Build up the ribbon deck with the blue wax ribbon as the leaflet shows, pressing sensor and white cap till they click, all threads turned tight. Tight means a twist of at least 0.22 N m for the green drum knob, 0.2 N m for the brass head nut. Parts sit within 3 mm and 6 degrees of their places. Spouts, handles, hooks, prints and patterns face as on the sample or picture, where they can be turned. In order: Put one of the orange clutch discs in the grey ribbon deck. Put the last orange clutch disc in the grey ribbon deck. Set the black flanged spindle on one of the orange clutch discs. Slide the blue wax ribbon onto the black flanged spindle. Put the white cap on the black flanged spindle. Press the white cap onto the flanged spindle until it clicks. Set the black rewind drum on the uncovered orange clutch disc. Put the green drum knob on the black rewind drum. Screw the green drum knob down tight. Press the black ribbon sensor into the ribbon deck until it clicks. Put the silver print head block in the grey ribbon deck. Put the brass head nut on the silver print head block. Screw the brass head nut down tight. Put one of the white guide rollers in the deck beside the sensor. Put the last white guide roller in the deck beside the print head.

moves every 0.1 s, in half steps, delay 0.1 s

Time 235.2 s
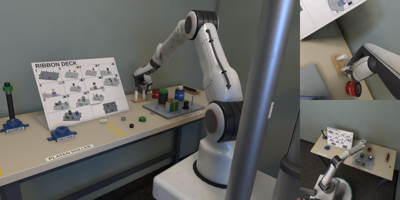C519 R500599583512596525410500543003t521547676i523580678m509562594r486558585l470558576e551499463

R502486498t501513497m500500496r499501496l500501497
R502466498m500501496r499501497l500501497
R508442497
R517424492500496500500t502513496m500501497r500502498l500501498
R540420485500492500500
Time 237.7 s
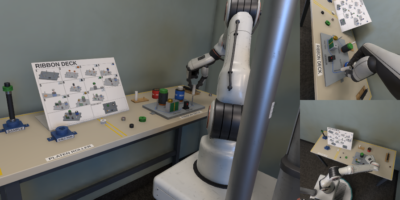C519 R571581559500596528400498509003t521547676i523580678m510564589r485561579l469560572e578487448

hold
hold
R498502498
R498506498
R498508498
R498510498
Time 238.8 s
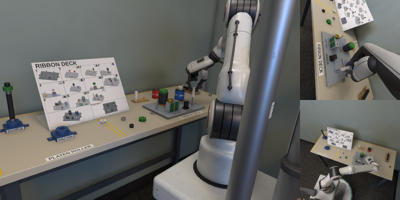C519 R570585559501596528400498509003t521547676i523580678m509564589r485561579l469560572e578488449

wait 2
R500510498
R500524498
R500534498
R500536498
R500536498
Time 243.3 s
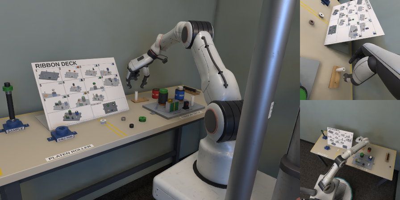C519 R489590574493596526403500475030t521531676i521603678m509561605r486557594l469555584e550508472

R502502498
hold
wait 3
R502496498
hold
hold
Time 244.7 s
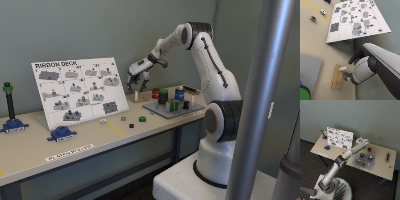C519 R489596574493596526403500475023t521535676i521598678m509561605r486557594l469555584e549509473

R502518498t500503500i500495499m500500499r500500498l501500499
R500508498t500501500i500498500m499500500r501500500l501500500
Ri500497500r500500499
Rt500506499i500493499m500500498r500500498l500500498
R502498498t500501500i500498500m500501501r499500500l500500501
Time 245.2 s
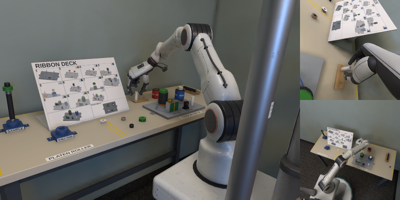C519 R489599574493596526403500475018t521538676i522593678m509561604r486557593l470555584e549510473

Rt500501500i500498500r500500501l500500501
Rt500502501i500497501
hold
Rt500504500i500494500
Rt500505500i500493500
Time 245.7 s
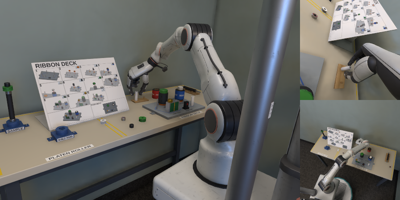C519 R489599574493596526403500475012t522542677i522588679m509562606r486557594l470555585e549510473

Rt500505500i501493500
Rt500504500i501494500
Rt500505500i501493500
Rt500503499i500496498
Rt500507498i501491497m500500497r500500497l501500498
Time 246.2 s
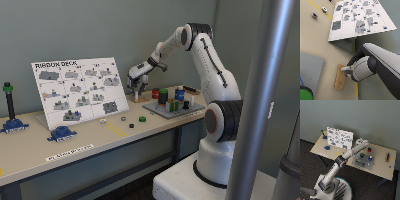C519 R489599574493596526403500475004t522546677i523581679m509562606r486557594l470555585e549510473

Rt501512496i502488495m500499495r500500496l501501496
Rt501513496i502488496r500500496
Rt501513497i502487496m500500495r500500496l501501496
Rt501513497m500500495r500500496l501501497
Rr500500496l501501497
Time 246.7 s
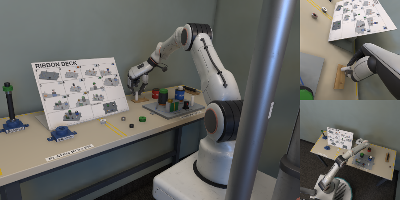C519 R489599574493596526403500475003t522547677i523580679m509562599r486557588l470557579e549510473

Rm500500496r500501496l500501497
Rt501513496m500500496r500501496l500500497
R500494498m500500496r499501496l500501497
R500480498m500500496r499501496l500501497
R503462494m500500496l500501497
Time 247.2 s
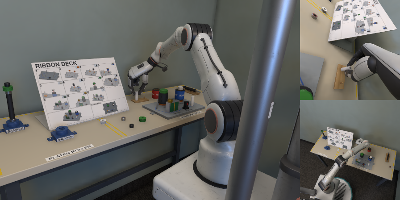C519 R489598574493596526403500475003t522547676i523580679m509562593r486558582l470558574e549509473

R516452480500498500500
R530450464500496500500m500501497r500502499l500501499
R545458444500492500500
R556468430500490500500
R563474424498488500500r499502499
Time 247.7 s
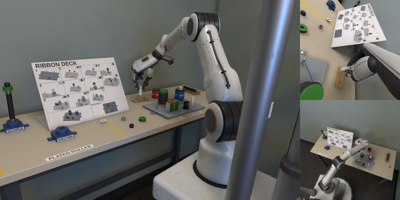C519 R500586561491596527405500469003t522547676i523580679m509564589r486560580l469560572e555497462

R561476424496488501500
R559480428496490501500
R554480433496490501500
R547482442496492499500
R542484448496492499500
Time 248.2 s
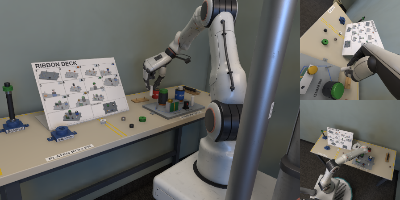C519 R513581545487596526408498461003t522547676i523580679m509564589r485561579l469560572e561486448

R535488457496494499500
R528492466498496498500
R517500476
R510506487498498498500
hold
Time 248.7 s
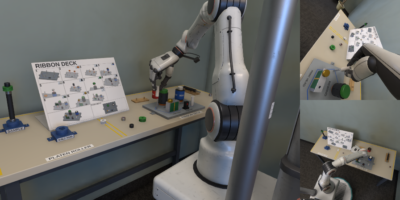C519 R519580537486596525409498458003t522547676i523580679m509564589r485561579l469560572e564483442

R502502498
hold
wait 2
R500500498
R502504498
R502506498
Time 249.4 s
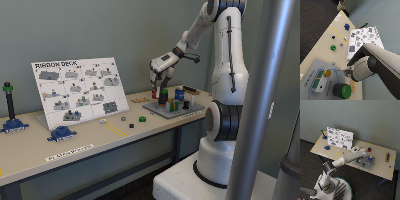C519 R519581537487596524409498458003t522547676i523580679m509564589r485561579l469560572e564483442

R502508498
R500508498
R500508498
R500506498
R502506498
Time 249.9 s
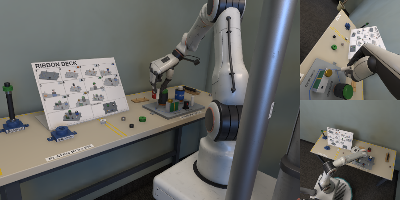C519 R519583537487596524409498458003t522547676i523580679m509564589r485561579l469560572e564484443

R502504498
R500502498
hold
hold
hold
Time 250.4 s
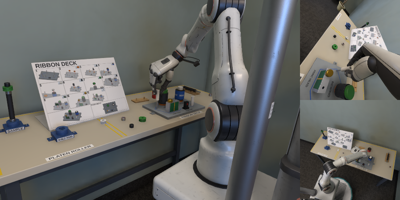C519 R519584537487596524409498458003t522547676i523580679m509564589r485561579l469560572e563484443

R502510498
R502524498
R500534498
R500538498
R502538498
R500532498
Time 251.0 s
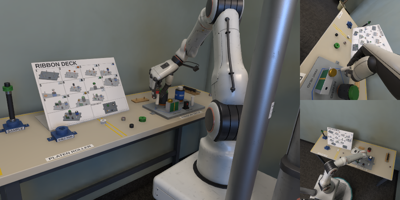C519 R519593537487596524409498458003t522547676i523580679m509564589r485561579l469560572e563486447

R500524498
R500518498
R502508498
hold
hold
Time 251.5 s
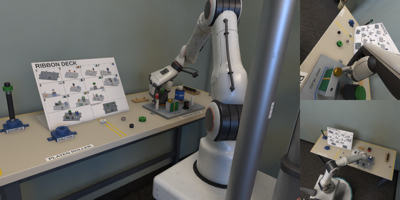C519 R519598537487596524409498458003t521547676i523580679m509564589r485561579l469560572e563486448

hold
R500502498t501506499i501493498
Rt500499500i500499500
Ri500501500
Rt500499500i500502500
Rt501499500i500502500
R500496500t500498500i499503500
R502480500t500491499i498512499m500499506r500497504l501497503
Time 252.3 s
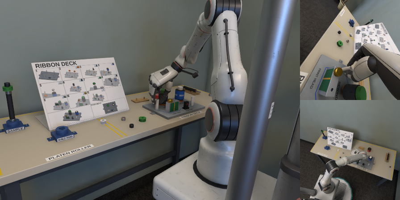C519 R519598537487596524409498458007t521544677i523583679m509564589r485561579l469560572e563487448

R502460498t500487500i499516499r501496505l500498504
R503440492t500485500i499517499m500499511r500499507l501497508
R506432483t500492500i500510500r500499505l501499505
R509430475t500498500m500501506
R512434470498500500500m500500503r500500503l501500502
